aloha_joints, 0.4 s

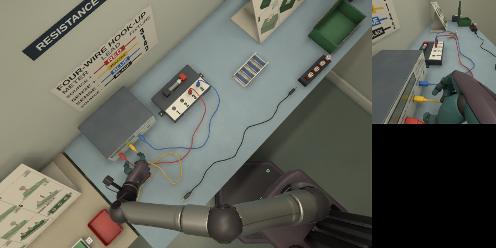R joints -51 64 -11 52 139 -82 -10, 623 320 89, 64 -10 -76, -16 -99 0, 24, tips 15 20 124, 15 74 125, 6 43 73, -10 40 64, -21 39 58. Torso joints 677. Base. Camera 406 242 1160, 15 -16 -98, -72 -69 0
[-0.891, 1.109, -0.200, 0.916, 2.432, -1.427, -0.168, 0.24, 0.015, 0.020, 0.124, 0.015, 0.074, 0.125, 0.006, 0.043, 0.073, -0.010, 0.040, 0.064, -0.021, 0.039, 0.058, 0.677, 0.000, 0.000, 0.000]

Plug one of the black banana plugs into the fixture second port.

[-0.932, 0.848, -0.256, 1.359, 2.517, -1.428, 0.041, 0.24, 0.014, 0.020, 0.124, 0.015, 0.074, 0.125, 0.006, 0.043, 0.073, -0.010, 0.040, 0.066, -0.021, 0.039, 0.059, 0.676, 0.000, 0.000, 0.000]
